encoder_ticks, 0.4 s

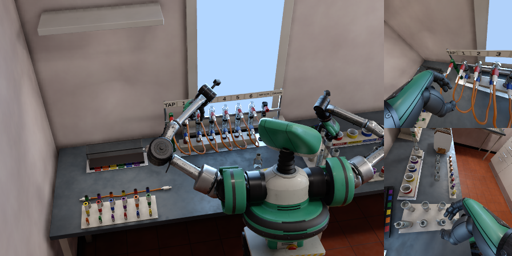R joints 132 67 -101 120 -90 113 -14, 460 -302 236, 35 19 -92, -35 -88 -32, 29, tips 15 24 124, 24 69 125, 6 69 125, -10 40 66, -21 39 59. L joints 155 63 -113 110 -94 98 -86, 509 296 342, 9 -18 -98, -63 -77 8, 29, tips 15 -25 124, 23 -68 125, 6 -69 125, -10 -40 66, -21 -39 59. Torso joints 171. Base. Camera -1060 427 1520, 78 -5 -62, -8 -100 -2
3555,2815,899,3412,1022,3338,1893,29,15,24,124,24,69,125,6,69,125,-10,40,66,-21,39,59,3807,2763,767,3297,976,3165,1067,29,15,-25,124,23,-68,125,6,-69,125,-10,-40,66,-21,-39,59,171,0,0,2048

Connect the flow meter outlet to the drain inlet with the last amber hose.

3554,2816,898,3412,1021,3337,1891,29,15,25,124,23,69,125,6,69,125,-10,40,66,-21,39,59,3806,2760,768,3296,977,3165,1068,29,15,-24,124,23,-69,125,6,-69,125,-10,-40,66,-21,-39,59,171,-49,72,2079
